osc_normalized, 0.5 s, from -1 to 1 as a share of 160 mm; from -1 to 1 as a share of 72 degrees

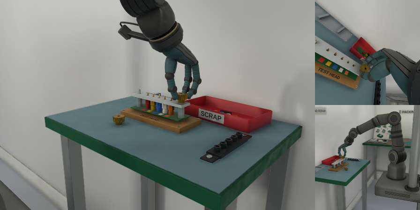R 490 19 72, -1 1 -100, 98 -21 -1, 18, tips 13 24 104, 21 54 106, 6 55 105. Base. Camera 39 -319 206, 72 64 -27, 67 -74 0

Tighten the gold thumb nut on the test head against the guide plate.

[0.003, -0.007, 0.005, -0.003, -0.004, -0.721, 0.92, 0.000, 0.000, 0.000, -0.001, -0.007, -0.002, 0.000, 0.000, 0.000, 0.000, 0.000, 0.000]
